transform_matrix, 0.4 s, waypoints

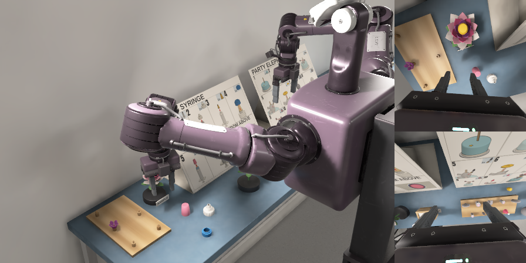R 478 -388 198, 0 0 -100, 3 -100 0, 110. L 463 258 108, 0 -1 -100, -37 -93 1, 47. Base. Camera -390 903 922, 63 -59 -50, -70 -72 -3
right matrix: 1.000 0.026 0.001 0.478 0.026 -1.000 0.004 -0.388 0.001 -0.004 -1.000 0.198; gripper: 0.110
left matrix: 0.930 -0.367 0.002 0.463 -0.367 -0.930 -0.010 0.258 0.005 0.008 -1.000 0.108; gripper: 0.047
base: 0.000 0.000 0.000

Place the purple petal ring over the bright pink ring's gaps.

right matrix: 1.000 0.026 0.000 0.478 0.026 -1.000 0.004 -0.387 0.001 -0.004 -1.000 0.197
left matrix: 0.964 -0.267 0.002 0.511 -0.267 -0.964 -0.006 0.410 0.004 0.005 -1.000 0.082
